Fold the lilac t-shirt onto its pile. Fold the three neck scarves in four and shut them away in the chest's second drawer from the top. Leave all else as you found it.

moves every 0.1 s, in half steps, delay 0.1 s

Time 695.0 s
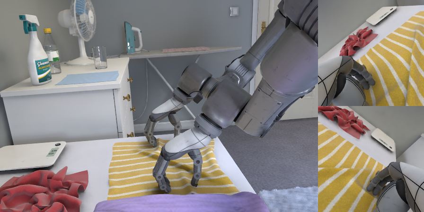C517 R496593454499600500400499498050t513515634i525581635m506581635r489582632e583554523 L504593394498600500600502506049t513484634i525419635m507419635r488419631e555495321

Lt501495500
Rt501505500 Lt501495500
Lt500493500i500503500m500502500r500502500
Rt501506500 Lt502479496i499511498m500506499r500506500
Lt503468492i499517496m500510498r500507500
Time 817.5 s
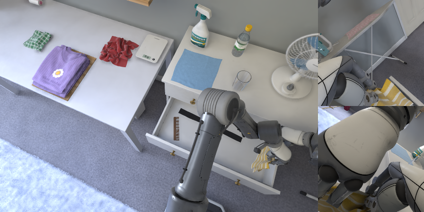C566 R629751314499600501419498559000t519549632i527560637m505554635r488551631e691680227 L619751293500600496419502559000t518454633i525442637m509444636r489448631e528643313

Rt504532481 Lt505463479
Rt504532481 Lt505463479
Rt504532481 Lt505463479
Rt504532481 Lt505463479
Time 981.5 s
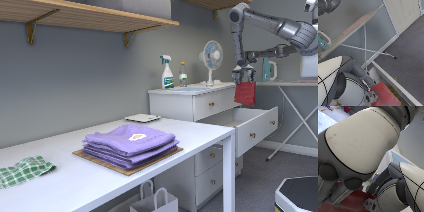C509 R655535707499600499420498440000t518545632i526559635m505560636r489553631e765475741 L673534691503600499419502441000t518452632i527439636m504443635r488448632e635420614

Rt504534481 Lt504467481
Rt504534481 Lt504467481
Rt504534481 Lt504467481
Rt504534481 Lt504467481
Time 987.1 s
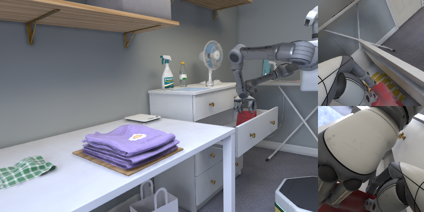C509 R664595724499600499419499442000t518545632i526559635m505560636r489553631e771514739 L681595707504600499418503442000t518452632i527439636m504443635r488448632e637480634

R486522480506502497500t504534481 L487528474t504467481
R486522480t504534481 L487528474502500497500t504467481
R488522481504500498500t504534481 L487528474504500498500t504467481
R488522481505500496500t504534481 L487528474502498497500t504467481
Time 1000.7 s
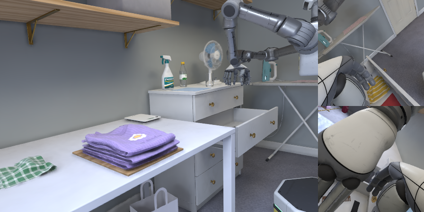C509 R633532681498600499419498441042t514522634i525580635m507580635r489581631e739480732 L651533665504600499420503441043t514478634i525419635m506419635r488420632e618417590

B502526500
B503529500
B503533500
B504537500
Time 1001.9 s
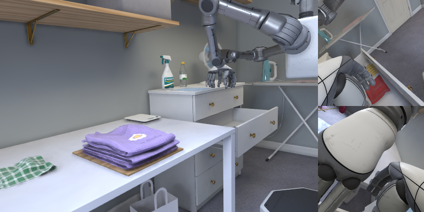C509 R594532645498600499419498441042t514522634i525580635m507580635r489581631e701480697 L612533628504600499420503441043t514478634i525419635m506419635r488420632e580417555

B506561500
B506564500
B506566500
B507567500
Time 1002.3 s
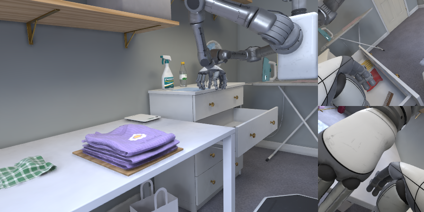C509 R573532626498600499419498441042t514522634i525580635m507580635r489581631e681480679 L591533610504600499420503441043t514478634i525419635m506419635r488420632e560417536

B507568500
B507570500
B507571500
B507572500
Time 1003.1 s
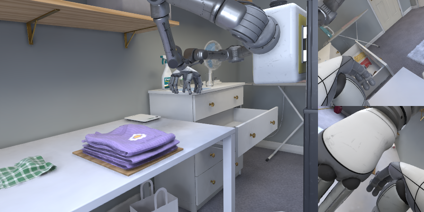C509 R527532583498600499419498441042t514522634i525580635m507580635r489581631e635480636 L545533566504600499420503441043t514478634i525419635m506419635r488420632e514417493

B508575500
B507575500
B507574501
B508574500
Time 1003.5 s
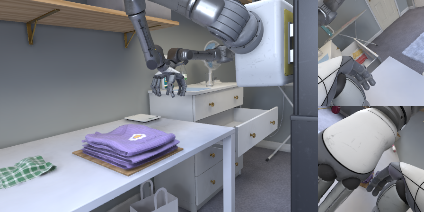C509 R502532560499600499419498441042t514522634i525580635m507580635r489581631e610480613 L520533544504600499420503441043t514478634i525419635m506419635r488420632e489417471

B508573500
B507572500
B507571500
B507571500
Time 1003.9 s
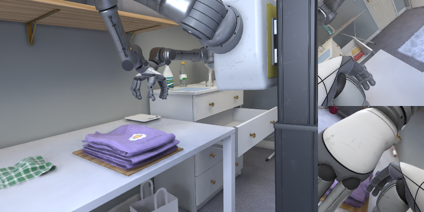C509 R478532538499600499419498441042t514522634i525580635m507580635r489581631e586480591 L496533522504600499420503441043t514478634i525419635m506419635r488420632e465417449

B507569500
B507568500
B506566500
B506564500
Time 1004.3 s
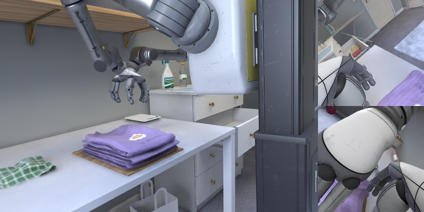C509 R456532517499600499419498441042t514522634i525580635m507580635r489581631e563480570 L474533501504600499420503441043t514478634i525419635m506419635r488420632e443417428

B505562500
B505559500
B505557500
B504555500
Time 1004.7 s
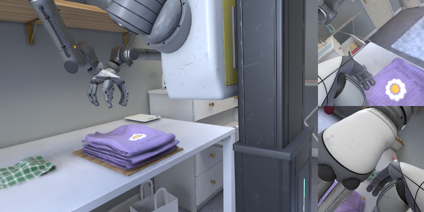C509 R436532499498600499419498441042t514522634i525580635m507580635r489581631e543480551 L454532482504600499420503441043t514478634i525419635m506419635r488420632e422418409

B503553501
B503549501
L497504501 B504547500
B503544500
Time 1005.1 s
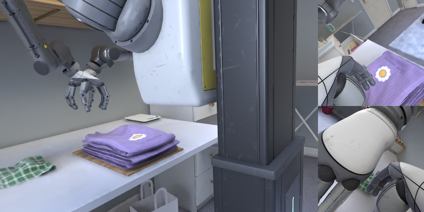C509 R419532483498600499419498441042t514522634i525580635m507580635r489581631e524481535 L437533466504600499420503441043t514478634i525419635m506419635r488420632e405418395

B502541500
B502537500
B501535500
B501532500
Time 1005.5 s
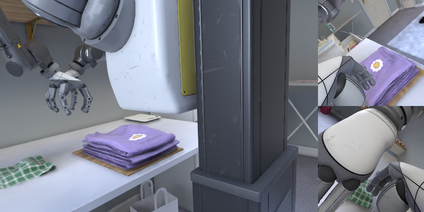C509 R406532471499600499419498441042t514522634i525580635m507580635r489581631e510481522 L424533455504600499420503440043t514478634i525419635m506419635r488420632e392419384

R498502499 B502528500
B502523501
B503520500
B503517500
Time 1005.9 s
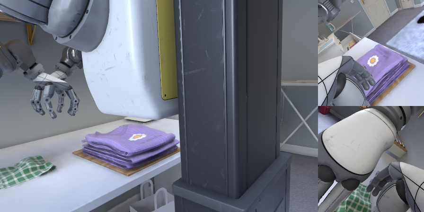C509 R398533463499600499419498441042t514522634i525580635m507580635r489581631e500481513 L416533446504600499420503440043t514478634i525419635m506419635r488420632e383419375

B503514500
L498500499 B502510500
B502506500
hold
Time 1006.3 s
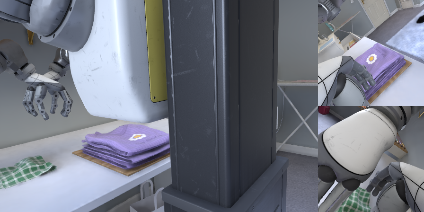C509 R393533459499600499419499441042t514522634i525580635m507580635r489581631e496482508 L411533443504600499420503440043t514478634i525419635m506419635r488420632e379420372

hold
hold
hold
hold
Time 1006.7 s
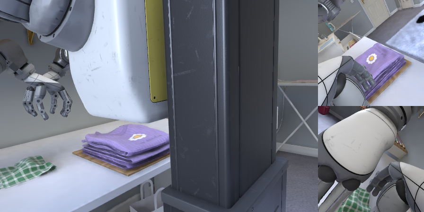C509 R393533459499600499419498441042t514522634i525580635m507580635r489581631e495482508 L411533443504600499420503440043t514478634i525419635m506419635r488420632e378420372

R495512501500498500500t501504500i500497500m500496500r500497500 L495510501500498500500t500497501i500503500m500504500r500504500
R488526509500496500500t501505500i500495500m500495500r500495500 L488524509499496502500t501496501i500505500m500505500r500505500
R479540516499492502500i500495500m500495500 L479540516501494503500t501496500m500505500
R475548518499490502500t500504500i500498500m500499500r500497500 L475550518501490503500t500497499i500501500m500501500r500502500
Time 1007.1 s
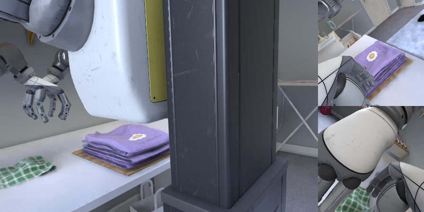C509 R391537461499600499421498439034t514525634i525576635m507576635r489577631e494483508 L409537445504600498421502439036t514475634i525423635m506424635r488424631e377422373

R473554519500490500500t501512498i499494499m500497499 L473554519501490503500t501488497i499506499m500503499
R474556520502492501500t500501500i500499500m500499500 L473554519500490504500t500501500i500499500m500501500
R476554521501492503500t499497500 L474554520500490504500t500495499i500503499m500503499
R477554519499490502500 L477554519501490503500t499505501i500499500m500499500
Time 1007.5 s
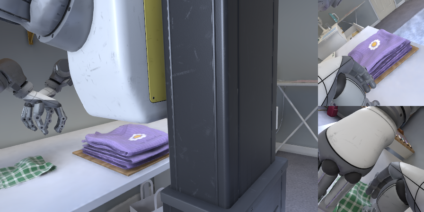C509 R385549466498600498426497433025t515531634i525573635m507574635r489575631e489490504 L403549450502600498426500433028t515470633i525426635m506426635r488425631e374433377

R479558516499492502500m500501500 L479558516501492503500m500499500
R482560510501494503500 L480560511500494504500i500499501
R483560509501494503500 L483560509501494505500
R485558510499494502500 L486558508502492504500
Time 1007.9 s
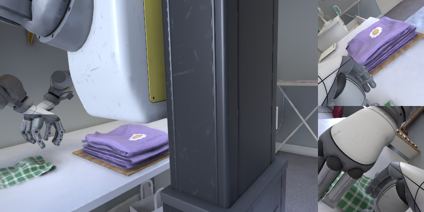C509 R380563470497600496430496429031t515527634i525574635m507575635r489575631e484498500 L398563453500600497430498429031t515473634i525425635m506426635r488425631e372444381

R487546506499494502500e474524473 L487546506501494503500
R491534504e477514480 L491532504501496503500
R496514502 L497516501
R501502498
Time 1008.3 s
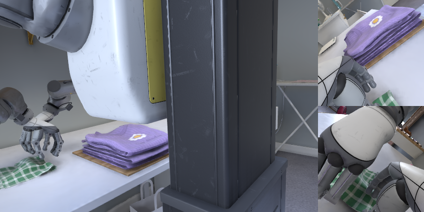C509 R377572471497600495433494426031t515527634i525574635m507575635r489575631e480503495 L395572455498600497433497426031t515473634i525426635m506426635r488425631e371455382

hold
hold
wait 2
R501496498 L499496497
R502494497 L499494497
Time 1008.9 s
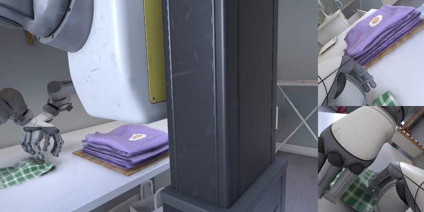C509 R377573471497600496432494427031t515527634i525574635m507575635r489575631e479503494 L395572455498600498433497426031t515473634i525426635m506426635r488425631e371455382

R502494497
hold
hold
R501504498 L502504497
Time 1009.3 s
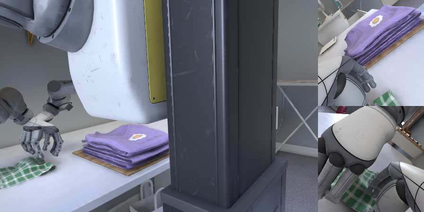C509 R378572471497600496432494427031t515527634i525574635m507575635r489575631e480503495 L395572455498600498433497426031t515473634i525426635m506426635r488425631e371455382

R501510498 L502510497
R502514497 L501516498
R502518497 L501520498
R501522498 L501522498
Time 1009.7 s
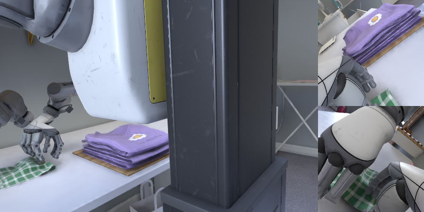C509 R378575471497600496432494426031t515527634i525574635m507575635r489575631e479505493 L395575455498600498433497426031t515473634i525426635m506426635r488425631e370458382

R501522498 L501524498
R501516498 L501518498
R502512497 L501512498
L502506497
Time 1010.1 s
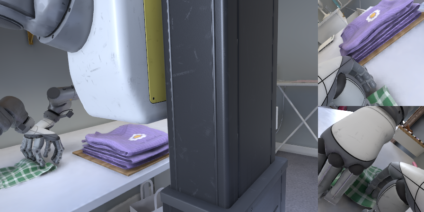C509 R377579471497600495432494427031t515527634i525574635m507575635r489575631e479507492 L395579455498600498433497426031t515473634i525426635m506426635r488425631e370462383

hold
hold
R501500498 L501500498
R501502498 L501502498
R501504498 L501504498
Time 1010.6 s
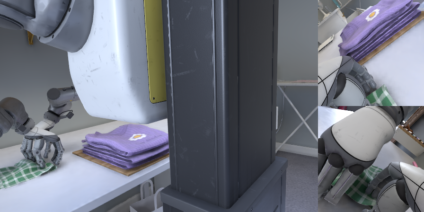C509 R377580471497600496432494427031t515527634i525574635m507575635r489575631e479508492 L395580455498600498433497426031t515473634i525426635m506426635r488425631e370463383

R501506498 L501506498
R502508497 L502508497
R501508498 L501506498
R501506498 L499504497
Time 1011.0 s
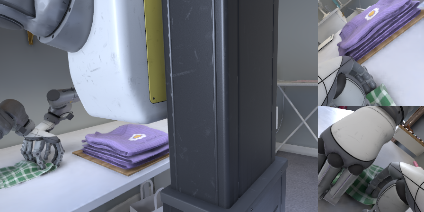C509 R377582471496600495432494426031t515527634i525574635m507575635r489575631e478509491 L395582455498600498433497426031t515473634i525426635m506426635r488425631e370464383

R501504498 L499504497
R502504497
Ri500501500m499500500
hold
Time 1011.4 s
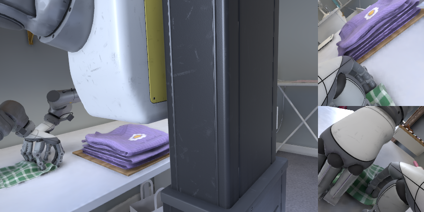C509 R377582471496600495432494427030t515527634i525573635m506574635r489575631e478509491 L395582455498600498433497426031t515473634i525426635m506426635r488425631e370465383

Ri500502501 Lt500500501
hold
Rt500502500i500500501m500498500r500498500 Lt500499500i500502500m500502500r500503500
Rt501504500i500496500m500496500r500495500 L499502497501500498500t501495500i500505500m500504500r500505500
R503504499i500495500m501496500 L499504497504500498500t501494500r500505500
Rt501504500i500495500m501496500r500495500 L501504498t501495500i500505500m500504500r500505500
Ri500496500m500496500 L504504498t501495500i500503500m500504501
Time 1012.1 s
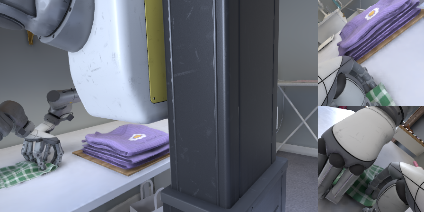C509 R377582471496600495432494427024t515530634i525571636m506571635r489571631e478509491 L395582455499600499433498426025t515471635i525430635m506429635r488429631e370466382

R504504500t500503500 L506504501t501489497i500506498m500502499r500505500
Rt500507498i499494498m500498499r500497500 Lt503474491i498514495m500506497r500505500
R504504500t502521493i498486496m500494498r500495500 L504504500t504468487i498517494m500508496
Rt503527489i498483494m500492497r500495500 L504502500t501481493i499510497m500506499
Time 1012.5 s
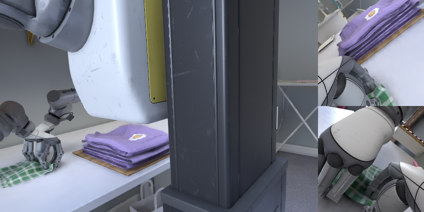C509 R377582471496600495432494427016t516535634i525567635m506567635r489567631e478509491 L396583456499600499433498426007t517459632i524437634m506433634r488435632e370466382

Rt501519493i499488496m500494498 Lt500489496i499508498m500503500r500501500
Rt500511496i499493497r500497500 Lt500493498i499507498r500502500
R503502499t499506498i499495499m500498500 L501500498t499497500i499505499m500502500r500503500
Rt499502500i500497500m500499501r500498500 L501500498t499500500i500503499m500501500
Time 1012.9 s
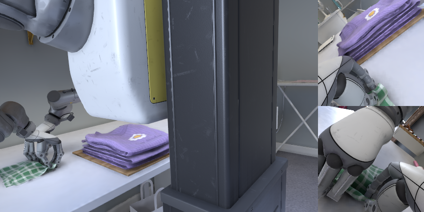C509 R378583472496600495432494427000t518545631i524560633m507563633r489562631e478509491 L396583456499600499433499426000t518453631i524438634m506436634r488437632e370467382

Rt499499501i500498500r500498500 Lt499502501i500502500r500503499
Rt499497501r500497500 Lt499504501i500501500
Rt499498501i500499500 Lm500500501
Rt499499501 Lt499503501r500501500
Rt499498501i501501501m500501501 Lt499503501
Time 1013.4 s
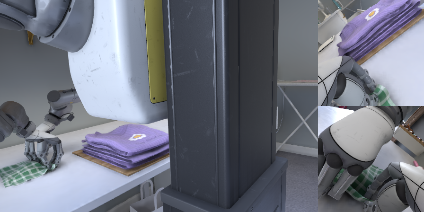C509 R378583472496600495432494427003t517541633i524559634m507562634r489558631e478509491 L396583456499600499433499426003t517457632i524439635m506437635r488440631e370467382

Li500499500m500499500
Rt499498501m500500501r500499500 Lt499504501
hold
Rr500499500 Lt499504502
Rr500498500
hold
Lt499504501
Rt500503499i500499500m500499500 Lt499501500i500502500m500501500r500501500
Rt501516494i499492497m500495498 Lt501488496i499508498m500504499
Rt503529487i497485494m499491496 Lt503475489i498516494m500508497
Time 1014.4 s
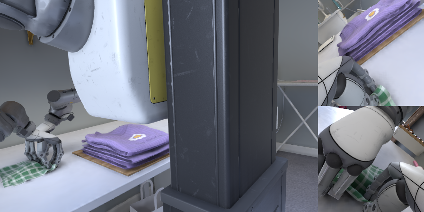C509 R378582472496600495432494427003t517540634i524559634m507561635r489556632e478509491 L396583456499600499433499426004t517458633i524439635m506436635r488441631e370466382

Rt504535481i497480491m499489495 Lt504466481i497520490m500511495
Rt504535481 Lt504467481i497521490r500502500
R503502499t504535481i498480490 Lt504468482i497521490
Rt504535481i500479490r500499500 Lt504468482
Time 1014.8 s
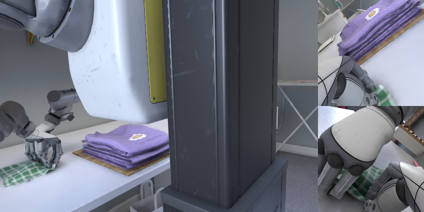C509 R378582471496600495432494426000t518544633i521558634m506559634r489556631e478509491 L396583456499600499433499426000t518454632i521439635m507440634r488442631e370466382

Rt504535481i498478490m500489495 Lt504468482i501523490m499509496
Rt504535481r500498500 Lt504468482
Rt504535481 Lt504467482
Rt505536480i495478489 Lt504467482r500501500
Rt505536480m498488494 Lt504467482
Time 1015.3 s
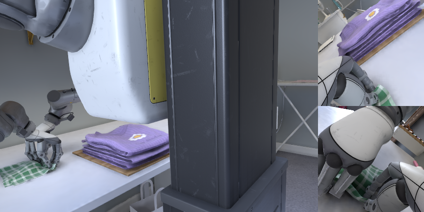C509 R378582472496600496432494427000t518544633i525557635m507560635r489554632e478509491 L396583456499600499433499426000t518454632i521439635m506441634r488443631e370467382

Rt505536480 Lt504467481i500524489
Rt505536480 Lt504467481
Rt505536480 Lt504467482
Rt505536480 Lt504467482m500511495r500501500
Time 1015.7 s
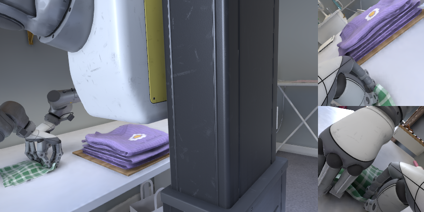C509 R378582472496600496432494427000t518544633i525557635m505559635r489554632e478509491 L396583456499600499433499426000t518453632i525440635m506439635r488443632e370467382

Rt505536480 Lt504467482
Rt505536480 Lt504467482
Rt505536480 Lt504467482r500501499
Rt505536480 Lt504467481
R504502498500498500500t505536480 L502500497t504467481m499513494r500502500
R502496497t505536480 L502496497500498500500t504467481
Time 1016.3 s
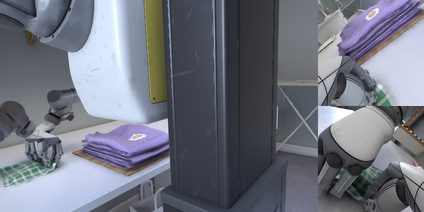C509 R378582472496600496432494427000t518544633i525557635m505559635r489554632e478509491 L396583456499600499433499426000t518452632i526439635m507438635r488444631e370466382

R502490497502496501500t505536480 L502488497500496500500t504467481
R501482498503494499500t505536480 L500480496500496500500t504467481i494524489
R499476497t505536480r500499500 L500476496500496500500t504467482
R497474494t505536480 L499476495501498498500t504467482
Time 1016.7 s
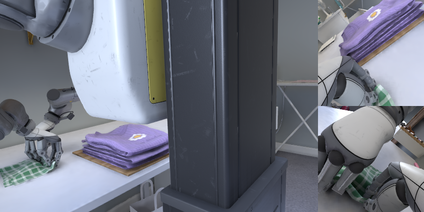C509 R378581472496600496435495424000t518544633i526558635m505559635r489554632e478508491 L396580456499600499434499425000t518452632i527440636m507438635r488445632e369465381

R497476494t504535481 L495478493t504467481
R497478494501500498500t504535481 L496478491t504468481i492524488m498514493r500501499
R495476493t504535481 L494476490t504469482m498515493
R496476491503500499500t504535481m500488495e488482497 L494476490501500498500t504469481
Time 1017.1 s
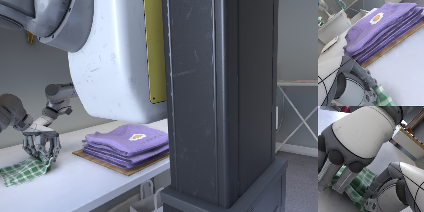C509 R377576471497600496435495424000t518545633i526558635m505559635r489553632e477505492 L395576455500600500435499424000t519450631i528440636m507438636r488446632e368460379

R496476491t504535481 L497478489t504469482i493526488
R495476493t505536480 L498478492501502498500t504469482
R495476493501502498500t505536480i494477489m501488494r500499500 L495476493t504469481
R495476493t505536480 L496476491t504469481
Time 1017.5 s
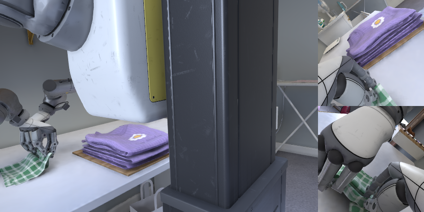C509 R375571469497600498435497424000t518545633i526558635m505558635r489553632e476502493 L394571453501600500434501425000t519450631i527438636m506440636r488446631e367456377

R497478494t505536480 L496480491t504469481
R499482495t505536480i493476488 L498484492t504469481
R499488497503500499500t505536480m499487493 L499490495501500498500t504469481
R499494497t505536480r500499500 Lt504469481
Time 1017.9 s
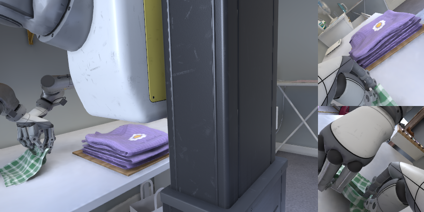C509 R374566468498600498434497425000t518546633i527558636m506559636r489552632e476499493 L393566452501600501434501425000t519450631i527439636m506440636r488446631e367452375

R499498497500500500500t505536480 Lt504469481
Rt505536480 Lt504469481
Rt505536480 Lt504469481
Rt505536480 Lt504469481
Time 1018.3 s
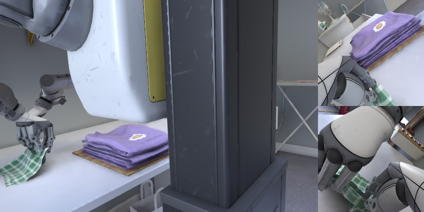C509 R374566468499600499434498425000t518546633i527558636m505558635r489551632e475499493 L393566452502600501434502425000t519450631i527439636m506440636r488446631e367452375

Rt505536480 Lt504469481
R502494497t505536480 L500494496t504469481
R499488495t505536480 L499488495t504469481
R495478493t505536479 L497480494t504469481
R494472490t505536479 L494474490t504469481
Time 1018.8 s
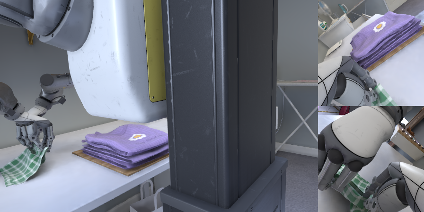C509 R374565468499600499434498425000t518546633i527558636m505558635r489551632e475499493 L393565451502600501434502425000t519450631i527439636m506440636r488446631e367451374

R494468490t505536479 L493470489500502500500t504469481
R494468490500502500500t505536479 L493468489t504469481
R493468489t505536479 L493468489t504469481
R493468489t505536479 L493470489t504469481
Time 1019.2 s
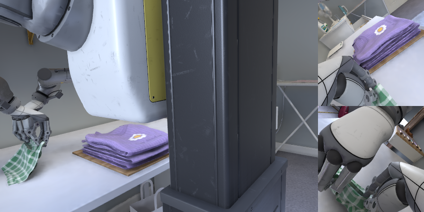C509 R372559466499600499434498425000t518546633i527558636m505558635r489551632e474496493 L391559450501600501433502425000t519450631i527439636m506440636r488446631e367445372

R493468489t505536480e484478495 L493468489t504469481
R494470490t505536480e486480496 L493468489t504469481
R495468493t505536479 L494468490t504469481
R499466495t505536479i493475488m500487493 L499468495t504469481
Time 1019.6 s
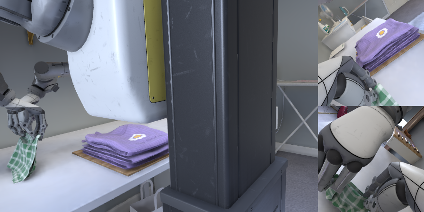C509 R370552464499600499434498425000t518546633i527559636m505558635r489551632e472491494 L389552448502600501434502425000t519450631i527439636m506440636r488446631e368439370

R502464497t505536479 L502466497500502500500t504469481
R504466498t505536479 L502466497t504469481
R502466497500502500500t505536479 L500466496t504469481e516472509
R502466497t505536480 L500466496t504469481
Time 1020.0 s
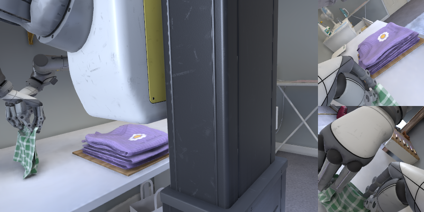C509 R370545464499600499434498425000t518546633i526559636m504557635r489551632e472488495 L388545447501600501433502426000t519450631i527439636m506440636r488446631e370433368

R502466497t505535479i493474487 L502466497t504469481
R502466497t505535479 L502466497t504469481e505486496
R501470498t505535479 L502470497t504469481e501492494
R501476498t505535479 L502478497t504469481e501496498
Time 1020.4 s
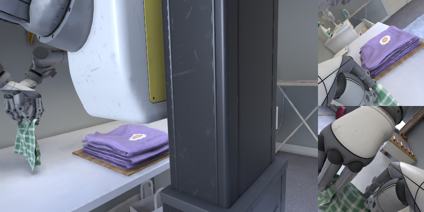C509 R370538463498600499433498426000t518547633i526559636m504556634r489551632e472484496 L388538447501600501433502426000t519450631i527439636m506440636r488446631e372426367

R501486498t505535479 L501488498t504469481e501500503
R501494498t505535479 L501494498t504469481e500504504
Rt505535479 Lt504469481
Rt505535479 Lt504469481
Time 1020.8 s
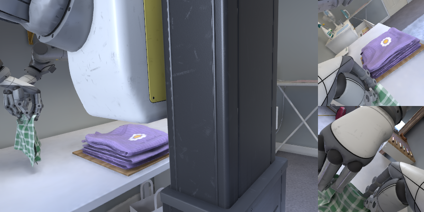C509 R370535463499600499433498426000t518547633i526559636m504556634r489551632e472482496 L388535447501600501433502426000t519450631i527439636m506440636r488446631e372425365

Rt505535479 Lt504469481
Rt505535479 Lt504469481
Rt505535479 Lt504469481
Rt505535479 Lt504469481
